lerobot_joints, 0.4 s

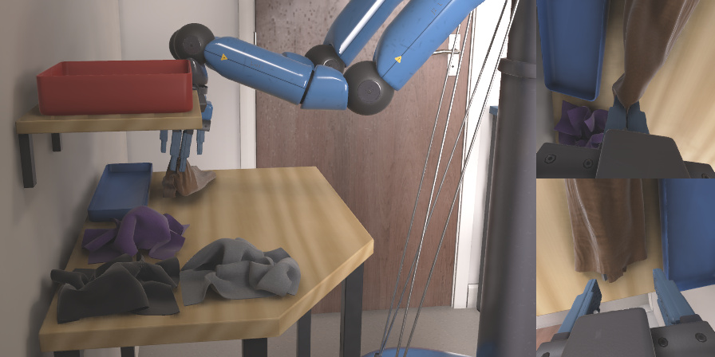R joints -10 33 73 -1 -101 -80, 635 -119 72, 9 0 -100, 100 0 9, 68. L joints -11 32 79 -2 -101 -80, 643 118 94, 17 0 -99, -99 0 -17, 6. Torso joints 681. Base. Camera 638 1354 402, -13 -96 -27, -99 13 0
{"right_j1.pos": -10.1, "right_j2.pos": 33.1, "right_j3.pos": 73.2, "right_j4.pos": -0.8, "right_j5.pos": -101.4, "right_j6.pos": -79.9, "right_grip.pos": 72, "left_j1.pos": -10.6, "left_j2.pos": 32.0, "left_j3.pos": 78.7, "left_j4.pos": -1.8, "left_j5.pos": -100.9, "left_j6.pos": -80.0, "left_grip.pos": 7, "t1.pos": 681.1, "forward.pos": 0.0, "left.pos": 0.0, "turn_left.pos": 0.0}

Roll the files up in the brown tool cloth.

{"right_j1.pos": -12.9, "right_j2.pos": 33.3, "right_j3.pos": 75.1, "right_j4.pos": -0.8, "right_j5.pos": -105.4, "right_j6.pos": -77.1, "right_grip.pos": 100, "left_j1.pos": -10.6, "left_j2.pos": 32.0, "left_j3.pos": 78.8, "left_j4.pos": -1.8, "left_j5.pos": -100.9, "left_j6.pos": -79.9, "left_grip.pos": 5, "t1.pos": 681.2, "forward.pos": 0.1, "left.pos": 0.0, "turn_left.pos": 0.0}
